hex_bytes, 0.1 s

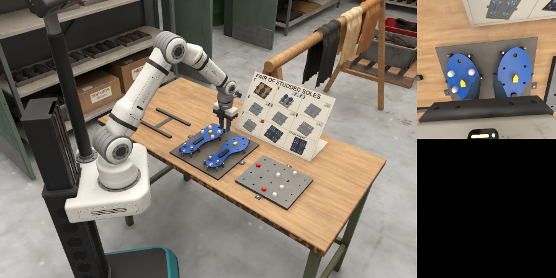R 78 951 1378, 1 100 1, 76 0 -65, 27. Base. Camera 1022, 0 59 80, 100 0 0

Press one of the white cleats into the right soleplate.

7C496A805800800800C0A800800800
